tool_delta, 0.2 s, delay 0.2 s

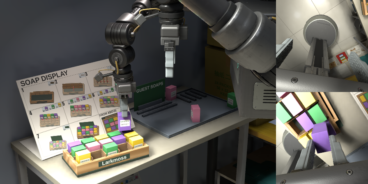R -64 665 1514, 0 100 0, -16 0 99, 29. L 82 393 1201, 0 100 0, 11 0 99, 110. Base. Camera 821, -1 36 93, 100 2 0

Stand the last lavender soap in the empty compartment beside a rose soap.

R592413498500500463495 L500500500500500500500 B500500500
